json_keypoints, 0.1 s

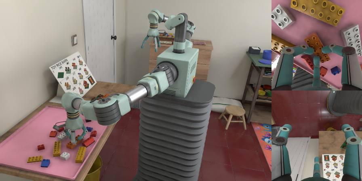R 327 -427 331, 0 0 -100, 35 94 0, 142, tips 0 -82 147, 71 41 147, -71 41 147. L 406 466 26, 0 0 -100, 100 -4 0, 22, tips 0 23 133, 15 -9 133, -14 -9 133. Base. Camera -251 1230 777, 36 -83 -42, -91 -41 3
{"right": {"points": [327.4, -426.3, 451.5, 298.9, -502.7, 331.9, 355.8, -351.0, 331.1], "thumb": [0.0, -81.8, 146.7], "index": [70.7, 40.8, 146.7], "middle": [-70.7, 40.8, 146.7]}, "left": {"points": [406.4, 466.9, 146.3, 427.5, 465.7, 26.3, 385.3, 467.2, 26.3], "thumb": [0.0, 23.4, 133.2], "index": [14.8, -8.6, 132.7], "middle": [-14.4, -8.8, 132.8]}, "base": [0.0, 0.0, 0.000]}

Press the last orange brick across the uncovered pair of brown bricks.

{"right": {"points": [327.2, -426.4, 451.4, 298.8, -502.9, 331.8, 355.7, -351.2, 331.0]}, "left": {"points": [413.7, 446.7, 169.9, 427.6, 446.3, 49.9, 400.0, 447.4, 49.9], "thumb": [0.0, 18.4, 130.2], "index": [8.8, -4.6, 128.7], "middle": [-8.4, -4.8, 128.8]}, "base": [-0.1, 0.1, 0.000]}
